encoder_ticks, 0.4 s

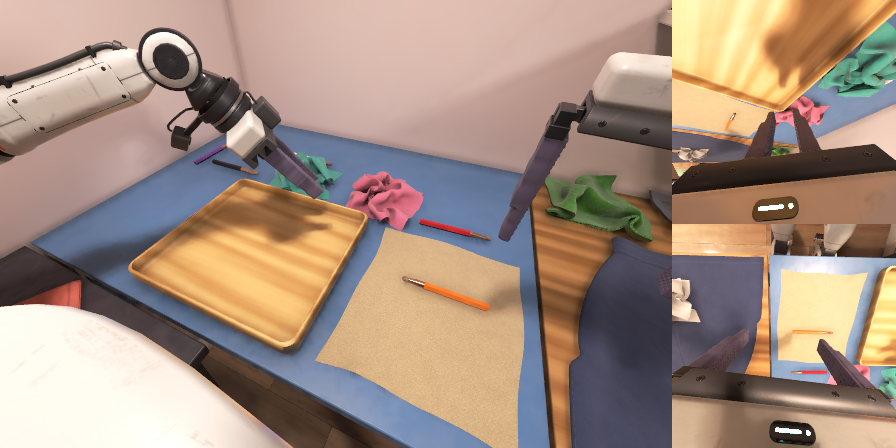R joints 121 21 -94 88 -62 98 -113, 435 -68 188, 0 0 -100, 0 100 0, 128. L joints 86 84 -71 116 103 -67 -10, 474 304 116, 45 -41 -79, 66 75 -1, 32. Torso joints 201. Base. Head 32 42. Camera 141 44 397, 63 39 -67, 53 -85 0
3422,2289,974,3045,1348,3162,767,128,3028,3005,1239,3364,3218,1288,1937,32,201,0,0,2048,2412,2526

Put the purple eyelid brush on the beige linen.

3422,2288,974,3045,1348,3162,767,128,3010,3089,1259,3313,3192,1281,1967,32,201,0,0,2048,2414,2526
